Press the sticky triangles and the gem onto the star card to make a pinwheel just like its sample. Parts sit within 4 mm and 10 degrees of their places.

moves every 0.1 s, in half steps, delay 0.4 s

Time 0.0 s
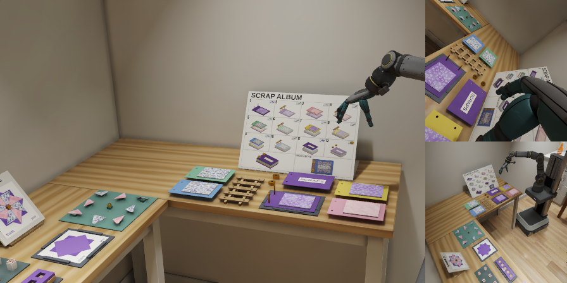C520 R607623626500600500414500552081t513490603i518589604m503590605e655582540

hold
R500496500
R500484500e500484500
R500466500e500466500
R499448502e500452500
R499438502e500448502
R500440502e500448502
R500442500e500448500
R500448500e500448500
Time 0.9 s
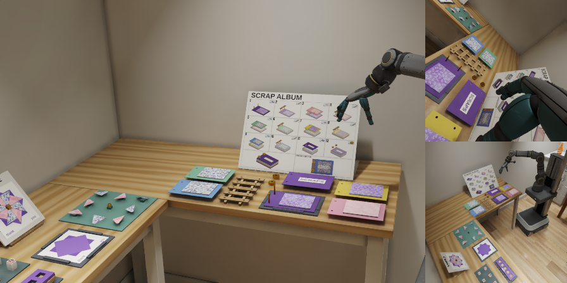C520 R607621625500600500414500552081t513490603i518589604m503590605e655580540

R498448500e500448500
R498450500e500448500
R500452502e500448500
R500462502e500448500
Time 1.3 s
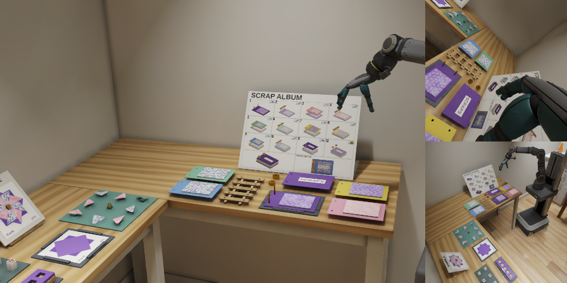C520 R607610625500600500414500552081t513490603i518589604m503590605e655571541

R500476502e500464500
R498490500
hold
hold
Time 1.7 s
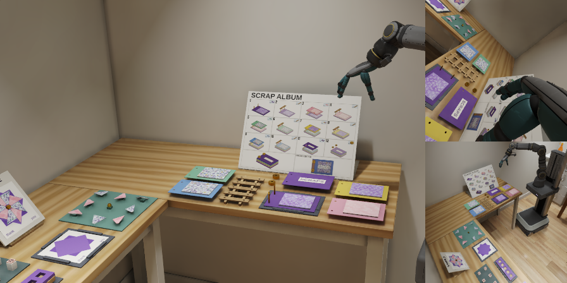C520 R607601625500600500414500552081t513490603i518589604m503590605e655561540

hold
hold
B499506502
B498517507
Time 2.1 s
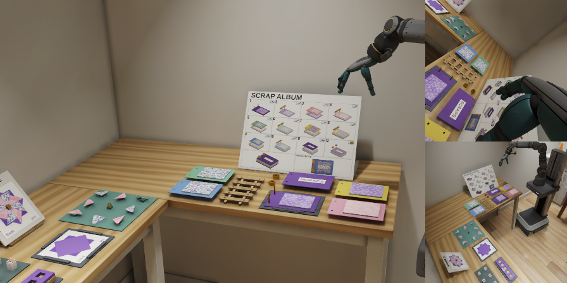C520 R607598625500600500414500552081t513490603i518589604m503590605e655557540

B496532514
B495545520
B493555524
B492560526
B492562527
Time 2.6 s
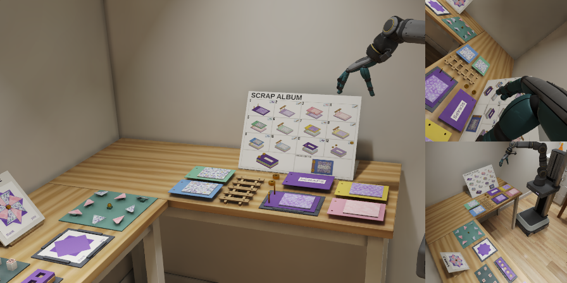C520 R605599623500600500414500551081t513490603i518589604m503590605e654557538

B493560526
B493554523
B494544519
B496531513
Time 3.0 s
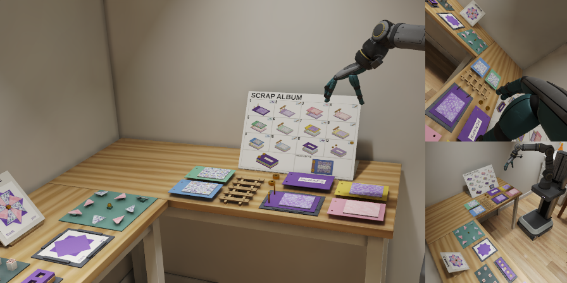C520 R590598598500600500411500545081t513490603i518589604m503590605e644557517

B498516507
B502504502
B507499500
B514499500
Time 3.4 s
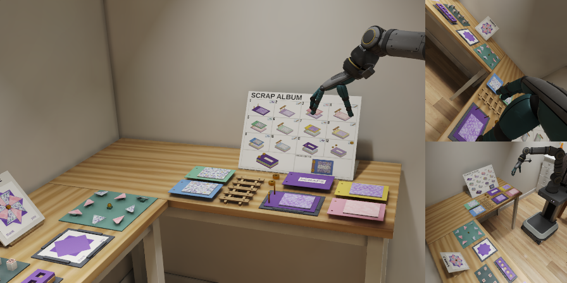C520 R575598570500600500408500539081t513490603i518589604m503590605e635557494

B522500500
B530500500
B536500500
B542500500
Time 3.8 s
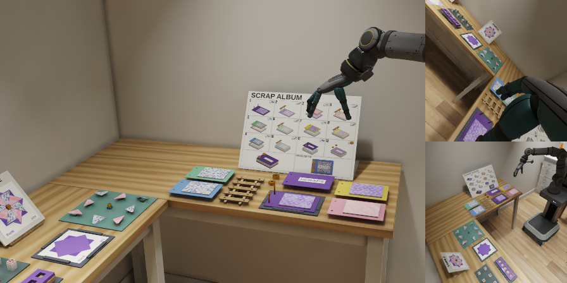C520 R573598567500600500408500538081t513490603i518589604m503590605e633557490

B548500499
B554500499
B559499500
B563499500
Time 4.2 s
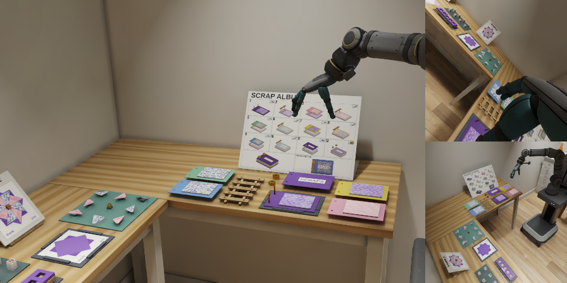C520 R562598571500600500408500538081t513490603i518589604m503590605e622557494

B567499499
B570500499
B573500500
B574499500
